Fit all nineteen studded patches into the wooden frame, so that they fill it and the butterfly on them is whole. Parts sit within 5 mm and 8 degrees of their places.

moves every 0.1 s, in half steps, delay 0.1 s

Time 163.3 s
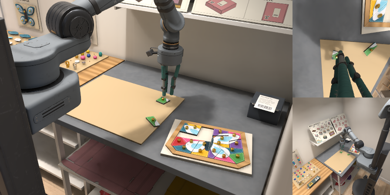C530 R523649518498600499533500406024e496527494

R496528513500490500500
R499522502
R501512498
hold
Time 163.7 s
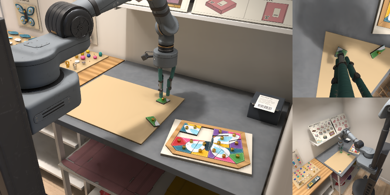C530 R521654522499600498544499410024e495533498

hold
hold
R502510501
R501518503503500499500
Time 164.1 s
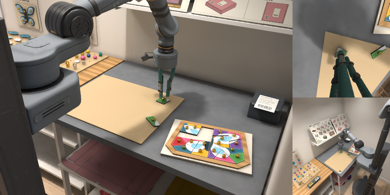C530 R521655522499600499543499410024e495533498

R499518502
R500514500
R500510500
R500504500500500500476
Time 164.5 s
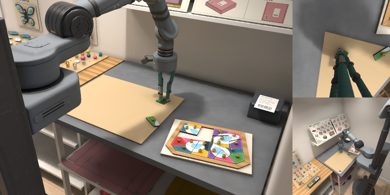C530 R521658522499600500543500410024e496536498

hold
R500500500
hold
hold
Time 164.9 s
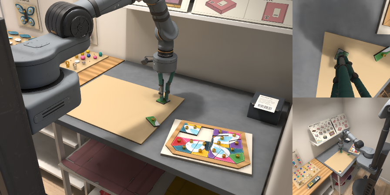C530 R521659522499600500543500410012e496536498

hold
R500498500
R500482500
R501464498500502500500
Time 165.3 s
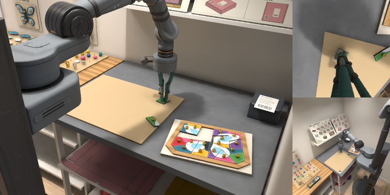C530 R521659522499600500543500410011e496536498

R506452489499514502500
R513450479499528502500
R523460463500546500500
R529472453500562500500
